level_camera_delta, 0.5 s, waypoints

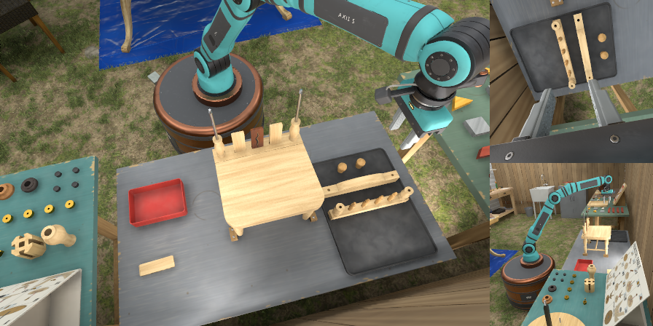R 318 559 355, 2 100 -2, -21 2 98, 43. Base. Camera 970, -5 88 46, 100 6 0

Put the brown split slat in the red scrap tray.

R430445546453528457500 B500500500
